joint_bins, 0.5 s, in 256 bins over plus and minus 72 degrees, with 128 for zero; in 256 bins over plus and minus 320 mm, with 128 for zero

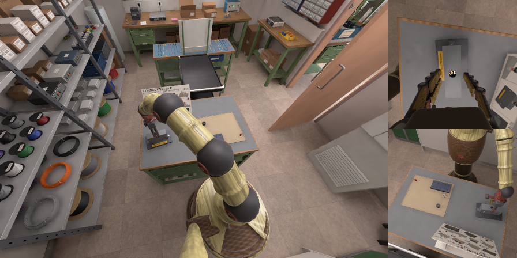R joints -31 44 25 66 0 44 -67, 633 362 129, -1 0 -100, 99 14 -1, 62. Torso joints 411. Base. Camera 49 183 1027, 52 -12 -85, -22 -98 1

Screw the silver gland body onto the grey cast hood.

142 115 136 144 128 117 108 81 128 128 128 128
